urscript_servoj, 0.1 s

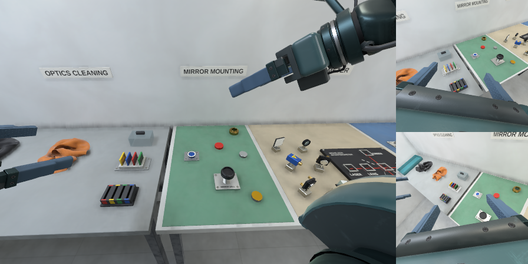R joints 46 82 11 136 -77 85 35, 345 -266 426, 72 36 -59, 39 -92 -8, 110. L joints 41 38 -9 134 -109 86 -5, 436 135 335, 59 -65 -48, -80 -55 -24, 110. Torso joints 436. Base. Camera 110 -37 528, 74 -34 -58, -42 -91 0
servoj([0.7976, 1.4305, 0.1906, 2.3821, -1.3374, 1.4807, 0.6183]) # right
rq_move(0) # right
servoj([0.7225, 0.6683, -0.1580, 2.3346, -1.9040, 1.4985, -0.0887]) # left
rq_move(0) # left
set_torso([0.436])
set_base([0.000, 0.000, 0.0000])

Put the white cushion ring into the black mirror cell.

servoj([0.7878, 1.4150, 0.2156, 2.3849, -1.3384, 1.5000, 0.6218]) # right
servoj([0.7244, 0.6687, -0.1576, 2.3417, -1.9046, 1.5011, -0.0825]) # left
set_base([0.026, 0.007, 0.0017])
